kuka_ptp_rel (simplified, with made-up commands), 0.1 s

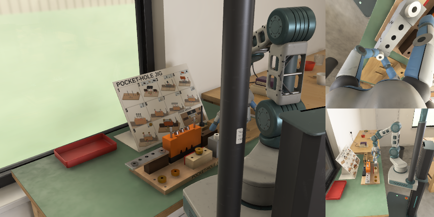R joints 52 -49 -8 134 0 54 -11, 416 -144 91, 0 0 -100, 99 14 0, 15, tips 0 -16 157, 117 0 144, 0 18 157, -118 0 144. Torso joints 583. Base. Camera -545 454 609, 89 -27 -37, -31 -95 -4

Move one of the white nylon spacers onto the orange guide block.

PTP_REL {A1 -0.73, A2 -0.23, A3 -0.99, A4 -0.61, A5 0.04, A6 1.62, A7 0.92}
GRIP(0.7)
SET_index({index_x -2.1, index_y 0.0, index_z 1.6})
SET_ring({ring_x 2.2, ring_y 0.0, ring_z 1.3})
